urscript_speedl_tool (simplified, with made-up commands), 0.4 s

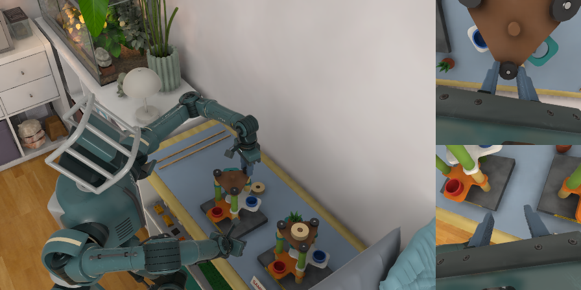R 16 1354 980, 31 71 63, 90 0 -44, 53. L 64 1252 1219, 0 100 0, -47 0 88, 30. Base. Camera 1480, -2 68 73, 100 3 0

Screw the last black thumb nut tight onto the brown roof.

right: speedl(in_tool([0.000, 0.000, 0.000, 0.00, 0.00, 0.00]), a=5)
right: rq_move(131)
left: speedl(in_tool([0.000, 0.000, 0.000, 0.00, 0.00, 1.70]), a=5)
left: rq_move(199)
set_base([0.000, 0.000, 0.000])
